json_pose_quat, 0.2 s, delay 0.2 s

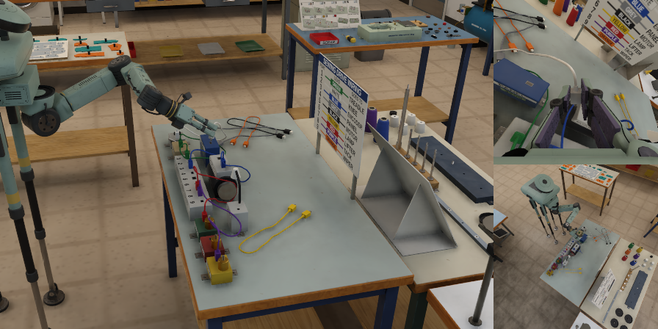R 831 -191 179, 82 2 -57, 36 -80 48, 18. Base. Camera 636 -2020 1060, 16 86 -49, 99 -17 1
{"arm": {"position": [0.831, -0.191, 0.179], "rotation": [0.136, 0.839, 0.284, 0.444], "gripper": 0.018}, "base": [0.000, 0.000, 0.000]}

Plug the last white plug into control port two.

{"arm": {"position": [0.795, -0.193, 0.182], "rotation": [0.085, 0.828, 0.175, 0.526], "gripper": 0.008}}
